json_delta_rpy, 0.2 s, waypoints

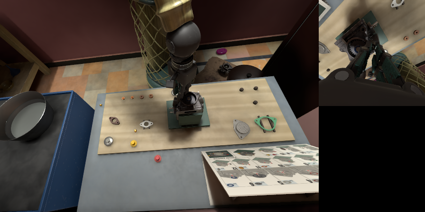R 588 -576 179, 0 0 -100, -99 12 0, 13. Camera 785 -843 670, -39 29 -87, 74 67 -10

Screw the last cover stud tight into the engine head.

{"arm": {"position": {"x": -4.7, "y": -0.7, "z": -0.5}, "rotation": {"roll": 0.0, "pitch": -0.1, "yaw": 26.8}}}
